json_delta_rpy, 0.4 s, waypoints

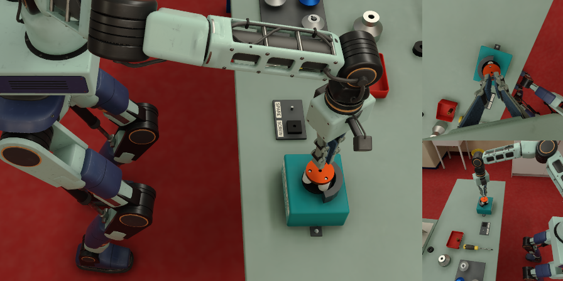R 558 -276 929, -1 0 -100, -84 -54 1, 9. Base. Camera 337 -857 1891, 1 54 -84, 100 0 1

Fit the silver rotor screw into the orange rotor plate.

{"arm": {"position": {"x": 2.2, "y": -0.3, "z": -20.8}, "grip": 0.00}, "base": {"forward": -0.1, "left": 0.0, "turn_left": 0.0}}
